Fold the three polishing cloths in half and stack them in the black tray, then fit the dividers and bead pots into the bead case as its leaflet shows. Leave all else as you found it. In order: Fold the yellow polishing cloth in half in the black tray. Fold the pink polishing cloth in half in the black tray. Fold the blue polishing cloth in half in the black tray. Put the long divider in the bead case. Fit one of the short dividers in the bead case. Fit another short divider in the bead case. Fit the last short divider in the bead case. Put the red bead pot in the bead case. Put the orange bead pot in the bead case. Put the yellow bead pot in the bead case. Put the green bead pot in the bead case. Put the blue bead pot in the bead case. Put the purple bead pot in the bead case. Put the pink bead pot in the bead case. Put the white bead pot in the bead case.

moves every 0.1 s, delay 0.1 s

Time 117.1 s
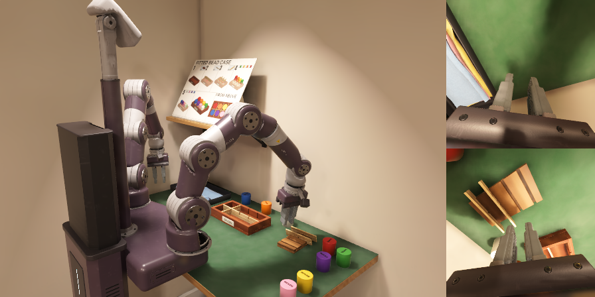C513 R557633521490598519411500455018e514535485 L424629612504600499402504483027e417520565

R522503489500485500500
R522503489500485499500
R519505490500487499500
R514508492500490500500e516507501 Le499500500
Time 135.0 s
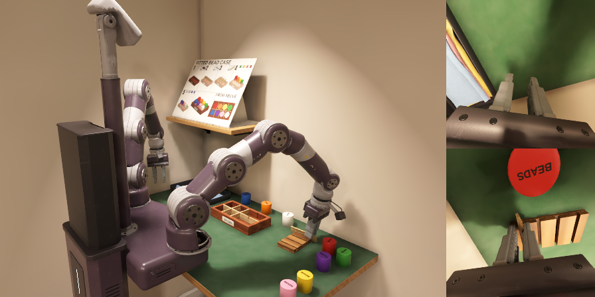C513 R577645520485598514430500429013e535548490 L424629612504600499402504483027e417520565

R500500499
R500499500500500500500
hold
hold
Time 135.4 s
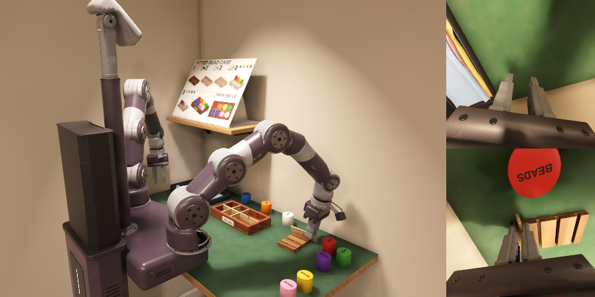C513 R577645520485598515430500429010e535548490 L424629612504600499402504483027e417520565

hold
R500499499500500500503
hold
R499499499500500500497
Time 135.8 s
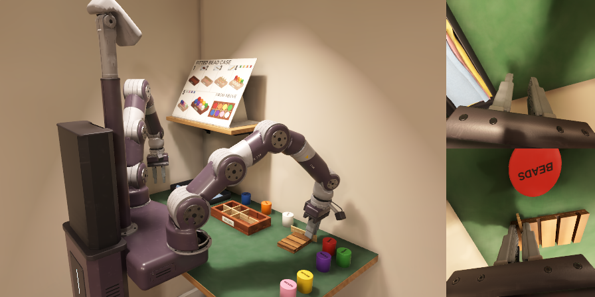C513 R577645520485598515430500429013e535548490 L424629612504600499402504483027e417520565

hold
hold
hold
R500500500500500500494
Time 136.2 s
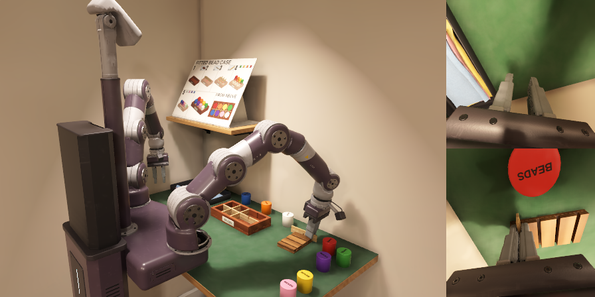C513 R577645520485598515430500429007e535548490 L424629612504600499402504483027e417520565

hold
hold
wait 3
R500497499
R500495499
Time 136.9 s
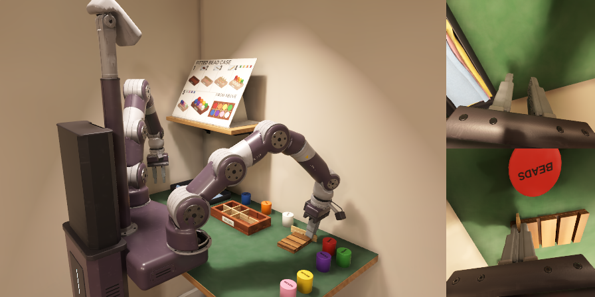C513 R577645520485598514430500429003e535549490 L424629612504600499402504483027e417520565

R499492499
R499490499
R498489499
R496488498
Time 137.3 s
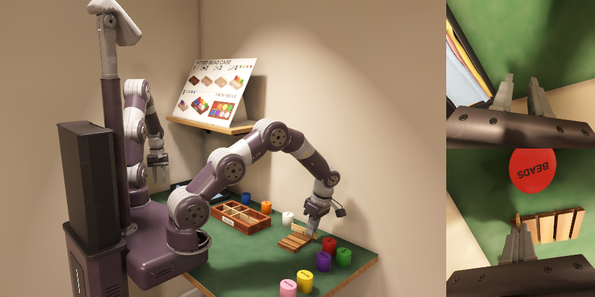C513 R577642520485598515430500429003e534547489 L424629612504600499402504483027e417520565

R491487496500502500500
R488486495500504500500
R485487496500508500500
R483490498500511500500
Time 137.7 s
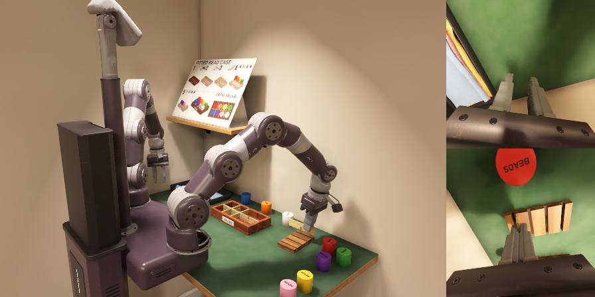C513 R574637518486598515427500432003e531542488 L424629612504600499402504483027e417520565

R481493500500514501500
R481494501500516501500
R481494501500516500500
R481494501500516500500
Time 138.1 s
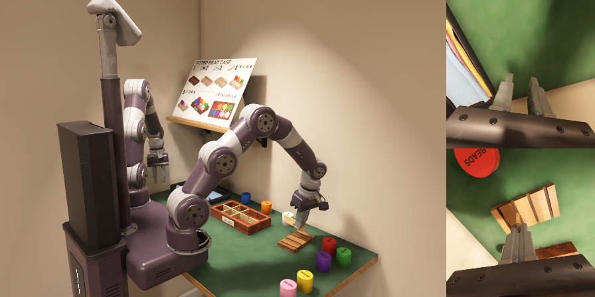C513 R566634518490598518414500449003e524536486 L424629612504600499402504483027e417520565

R481494501500516500500
R482494501500516500500
R481494501500517501500
R481495501500517501500
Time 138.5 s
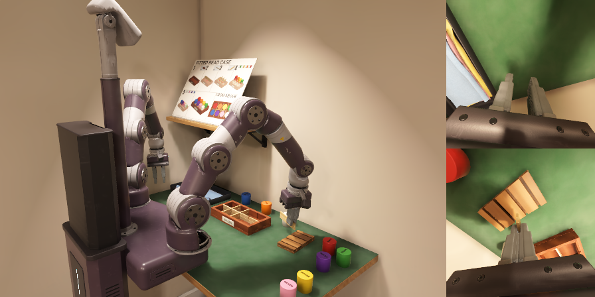C513 R558632519494598520404501471003e517530485 L424629612504600499402504483027e417520565

R481495502500516500500
R481496505500516500500
R481497509500516500500
R481498512500516500500
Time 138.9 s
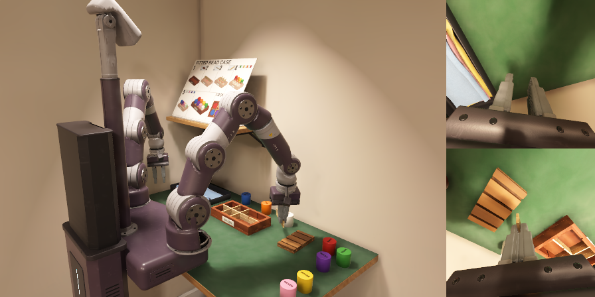C513 R550631521499598521400500495003e510526484 L424629612504600499402504483027e417520566

R481499513500516500500
R481500514500516500500
R482499514501516500500
R481499514501517500500
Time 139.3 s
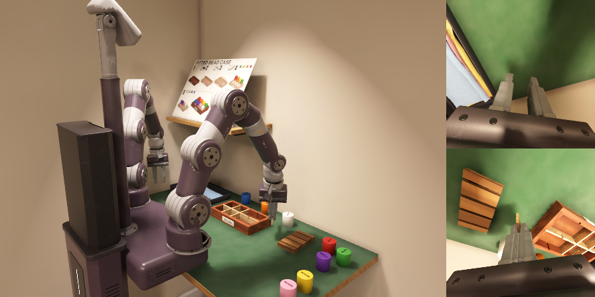C513 R543631527505598520402501518003e504524486 L424629612504600499402504483027e417520566

R481500514501517501500
R481499514500516500500
R481499514500516500500
R481499514501517500500
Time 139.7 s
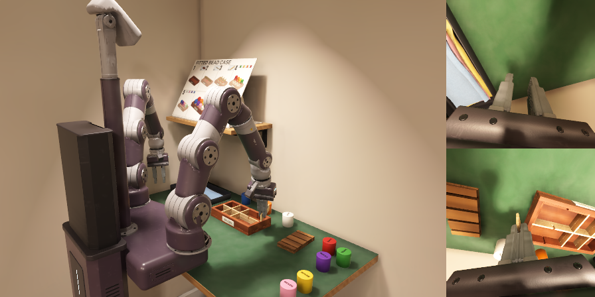C513 R535631533510598519409501541003e499523489 L424629612504600499402504483027e417520565

R481500514501517500500
R481500513500516500500
R481500513500516501500
R482500513501516501500
